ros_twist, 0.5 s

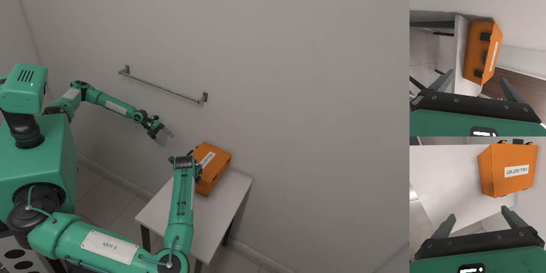R 607 -94 238, 33 28 -90, 68 59 43, 110. L 587 314 168, 62 -60 -50, 31 -40 86, 110. Base. Camera 319 -752 1063, 34 72 -61, 93 -35 10

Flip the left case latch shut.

right_twist: {linear: {x: 0.001, y: 0.001, z: 0.000}, angular: {x: 0.00, y: 0.00, z: 0.00}}
right_gripper: {position: 0.110}
left_twist: {linear: {x: 0.000, y: 0.000, z: -0.001}, angular: {x: 0.00, y: 0.00, z: 0.00}}
left_gripper: {position: 0.110}
cmd_vel: {linear: {x: 0.000, y: 0.000}, angular: {z: 0.000}}
